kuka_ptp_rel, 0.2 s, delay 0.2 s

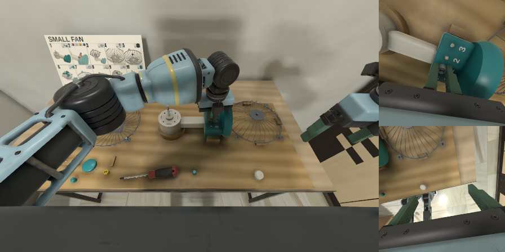R joints 127 79 -81 130 -79 101 -126, 373 -351 226, 1 0 -100, -2 -100 0, 110. L joints 112 -4 -86 67 81 -92 -101, 526 -83 102, -1 0 -100, 14 -99 0, 16. Torso joints 364. Base. Head 0 55. Camera 201 0 514, 58 0 -82, 0 -100 0

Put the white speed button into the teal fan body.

R: PTP_REL {A1 -0.01, A2 -0.02, A3 -0.01, A4 -0.09, A5 -0.02, A6 0.00, A7 -0.07}
L: PTP_REL {A1 -0.28, A2 -0.11, A3 -0.14, A4 -0.29, A5 -0.20, A6 0.23, A7 -0.16}
L: GRIP(0.3)
